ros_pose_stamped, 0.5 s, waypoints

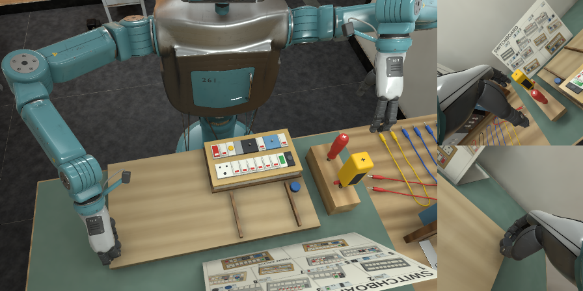R 628 -317 61, 0 0 -100, 99 10 0, 21, tips 15 29 124, 22 65 125, 4 65 125. L 431 310 280, 0 0 -100, -100 0 0, 90, tips 15 6 125, 21 -99 125, 4 -99 125. Camera 842 -78 854, -51 5 -86, 9 100 0
right_pose: {position: {x: 0.6284, y: -0.3171, z: 0.0606}, orientation: {x: 0.670, y: 0.742, z: -0.001, w: 0.002}}
right_gripper: {position: 0.0208}
right_thumb: {thumb_x: 0.0151, thumb_y: 0.0290, thumb_z: 0.1240}
right_index: {index_x: 0.0216, index_y: 0.0646, index_z: 0.1252}
right_middle: {middle_x: 0.0041, middle_y: 0.0651, middle_z: 0.1249}
left_pose: {position: {x: 0.4308, y: 0.3099, z: 0.2798}, orientation: {x: 0.708, y: -0.706, z: 0.001, w: 0.000}}
left_gripper: {position: 0.0899}
left_thumb: {thumb_x: 0.0151, thumb_y: 0.0057, thumb_z: 0.1245}
left_index: {index_x: 0.0210, index_y: -0.0994, index_z: 0.1253}
left_middle: {middle_x: 0.0039, middle_y: -0.0991, middle_z: 0.1252}

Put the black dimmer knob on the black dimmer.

right_pose: {position: {x: 0.5900, y: -0.2598, z: 0.1304}, orientation: {x: 0.670, y: 0.743, z: -0.001, w: 0.002}}
right_gripper: {position: 0.0059}
right_thumb: {thumb_x: 0.0161, thumb_y: 0.0387, thumb_z: 0.1216}
right_index: {index_x: 0.0206, index_y: 0.0577, index_z: 0.1232}
right_middle: {middle_x: 0.0042, middle_y: 0.0618, middle_z: 0.1238}
left_pose: {position: {x: 0.4307, y: 0.3098, z: 0.2799}, orientation: {x: 0.708, y: -0.706, z: 0.001, w: 0.000}}
left_thumb: {thumb_x: 0.0151, thumb_y: 0.0049, thumb_z: 0.1245}
left_index: {index_x: 0.0215, index_y: -0.0991, index_z: 0.1252}
left_middle: {middle_x: 0.0039, middle_y: -0.0988, middle_z: 0.1250}
